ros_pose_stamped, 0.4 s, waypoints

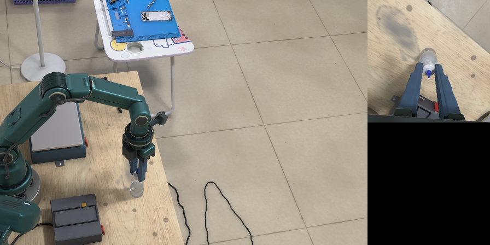R 321 -50 88, 1 0 -100, 51 -86 1, 20. Camera 105 -969 1383, 22 62 -75, 97 -24 9
pose: {position: {x: 0.3212, y: -0.0502, z: 0.0883}, orientation: {x: 0.965, y: 0.263, z: 0.003, w: 0.003}}
gripper: {position: 0.0200}

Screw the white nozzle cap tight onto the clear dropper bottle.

pose: {position: {x: 0.3211, y: -0.0502, z: 0.0882}, orientation: {x: 0.965, y: 0.264, z: 0.002, w: 0.003}}
gripper: {position: 0.0360}
